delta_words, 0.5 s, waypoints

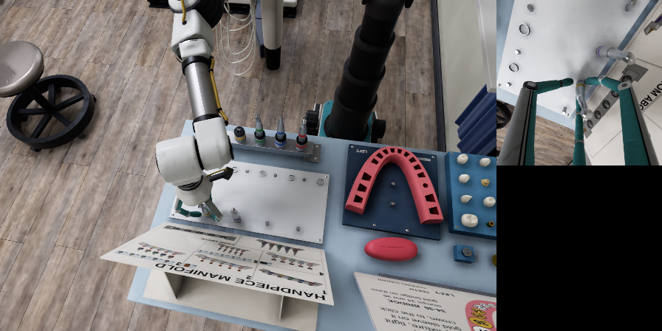R -173 846 298, 0 100 0, -20 0 -98, 30, tips 0 -21 199, 19 10 199, -19 11 199. Base. Camera 868, -7 89 45, 100 8 0

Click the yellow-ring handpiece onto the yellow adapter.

R left 1 up 1 close 17t500511500i492496500m506496500 B500500500
